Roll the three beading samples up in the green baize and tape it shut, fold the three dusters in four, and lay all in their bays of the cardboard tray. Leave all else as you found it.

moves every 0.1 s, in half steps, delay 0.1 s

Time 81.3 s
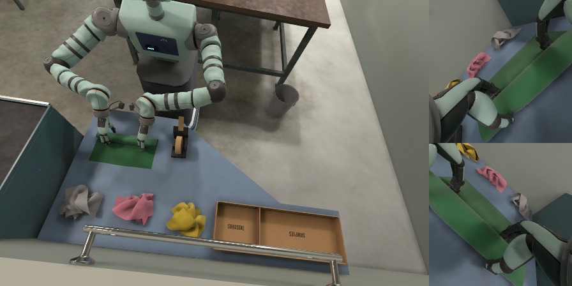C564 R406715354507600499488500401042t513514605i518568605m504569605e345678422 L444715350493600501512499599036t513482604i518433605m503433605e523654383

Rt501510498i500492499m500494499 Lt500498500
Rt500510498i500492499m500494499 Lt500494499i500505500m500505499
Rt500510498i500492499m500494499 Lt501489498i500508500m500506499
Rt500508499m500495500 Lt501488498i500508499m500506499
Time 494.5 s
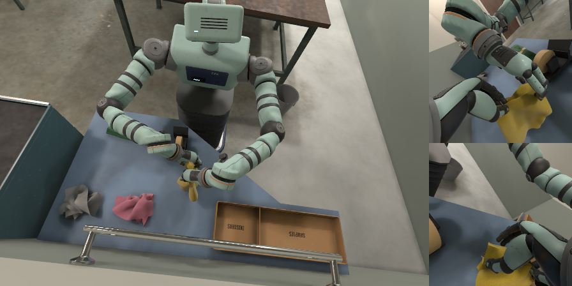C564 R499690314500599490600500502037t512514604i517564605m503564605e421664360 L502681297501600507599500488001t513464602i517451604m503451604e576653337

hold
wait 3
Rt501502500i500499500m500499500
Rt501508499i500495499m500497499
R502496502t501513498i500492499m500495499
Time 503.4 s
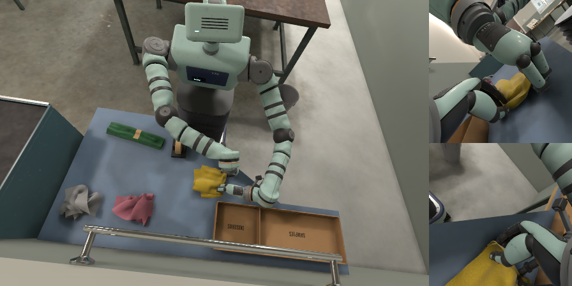C564 R539713314458591505590542489013t513527605i518553605m504553605e476660353 L537714294460591513590542490007t513469603i518449604m503448604e603684351

R497492503499504494500t500498500i500501500m500501500 L502492502499498496500t500504500i500497500m500497500
R495478503497508485500t500496500i500504500m500504500 L502476502498492489500t500505500i500496500m500495500
R493460503495512476500t500498500i500501500m500501500 L502460502500486484500t500503500m500498500
R489454504494516474500t500497500i500503500m500503500 L499454504500484482500t500503500i500497500m500497500
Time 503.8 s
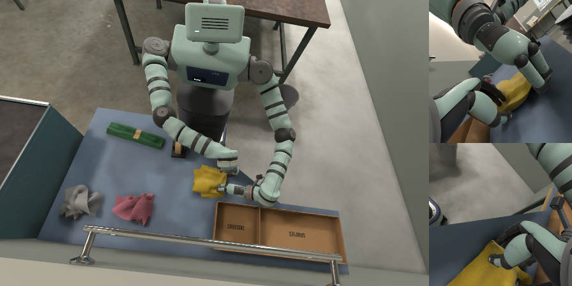C564 R539711314464593506592537486022t513522605i518556606m504557605e472660352 L538713294463592511592538492022t513478604i518443605m503443605e606682351

R485456505495518474500 L500454502500482482500
R470458506495520476500 L498456498502480484500
R453460508495522478500 L499456494501478486500
R436462510495522478500 L498458491501478486500
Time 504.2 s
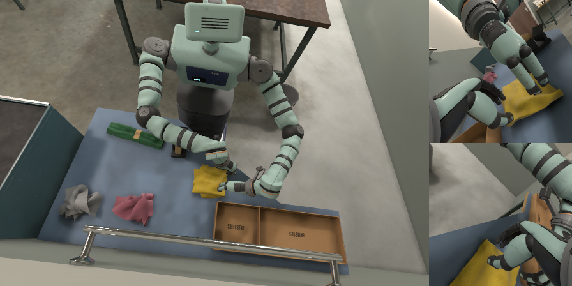C564 R536702314483598504594518472027t513520605i518559606m504559605e456660351 L538703294475597507597525505027t513480604i518440605m503440605e610675351

R428464513494520480500 L496460491501480486500e498460489
R436472512495516485500 L496466491500484490500e496466489
R453482508498510489500 L499476494499490494500
R474490505 L498488498501494496500
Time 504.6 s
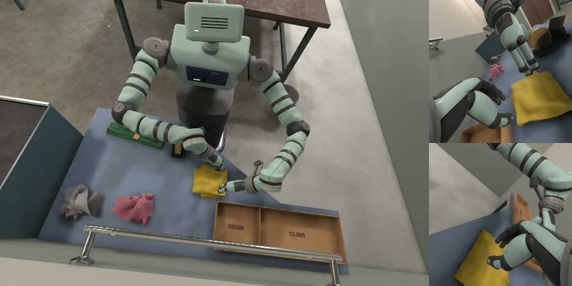C564 R523695316498600500590502457027t513519605i518559606m504560605e435660354 L538696291484599505597515521028t513480604i518440605m503440605e612666349

R493494503500502500500 L500494500
hold
hold
R496516507500492500500
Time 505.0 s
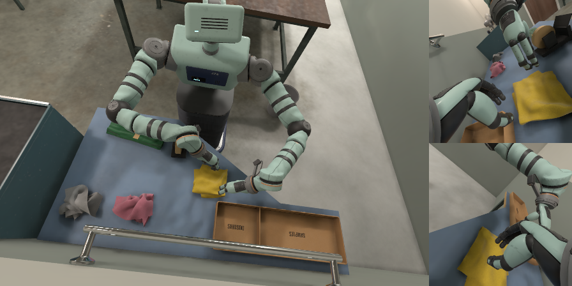C564 R520694317500600500589500455027t513519605i518559606m504560605e432660355 L538694290485599505596513523028t513480604i518440605m503440605e612665349

R493536513500482500500i500499500m500499500
R492548517500476500500
R494554519500472500500t500501500
R497550516500476500500
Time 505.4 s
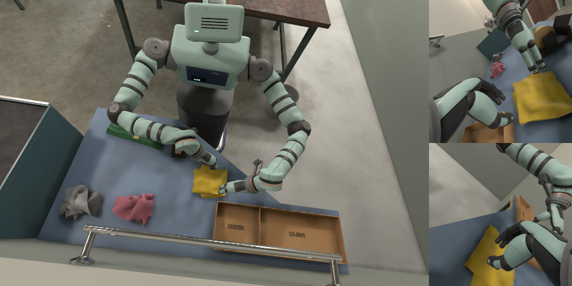C564 R519701319500600500594500465027t513519605i518559606m504559605e431666356 L538694290485599505596513523028t513480604i518440605m503440605e612665349

R497542512500484500500
R498536508
R499528506
R499518504
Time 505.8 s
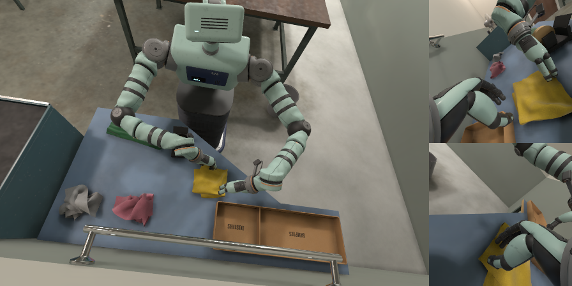C564 R519712321500600500598500478026t513520605i518558606m504559605e431673358 L538694290485599505596513523028t513480604i518440605m503440605e612665349

R499508504
R499502504
hold
hold
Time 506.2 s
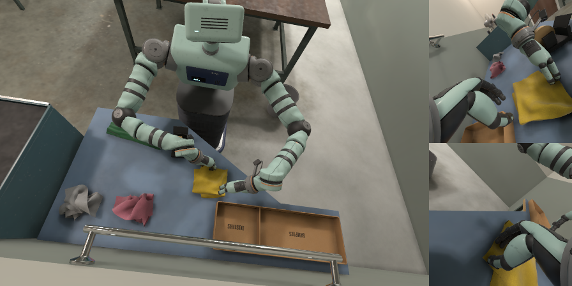C564 R519715321500600500597500478026t513520605i518558606m504559605e431675358 L538694290485599505596513523028t513480604i518440605m503440605e612665349

hold
hold
hold
R500500502
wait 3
Rt500502500i500498500m500499500
R498500502t500505499i500496499
Rt501509498i500494499m500498500
Rt501508498i500495499m500497500
